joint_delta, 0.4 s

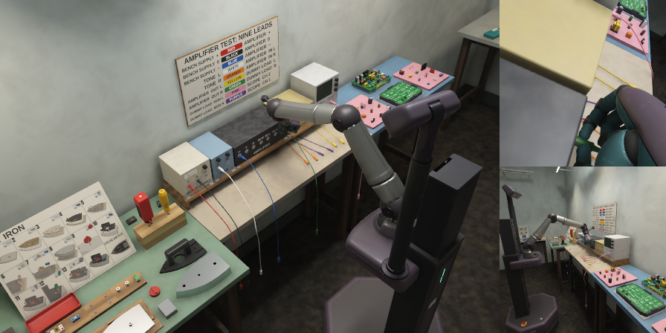R joints -3 44 0 63 -37 70 114, 691 -69 908, 23 5 -97, -7 -99 -7, 0, tips 15 35 106, 19 54 109, 7 45 63, -10 43 56, -22 42 51. Torso joints 547. Base. Camera -483 1051 2113, 60 -46 -65, -65 -76 -6

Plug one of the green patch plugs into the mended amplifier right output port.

R498517501467502510492501t505520488i505480484m500500500r500500500l500500499 B500500500
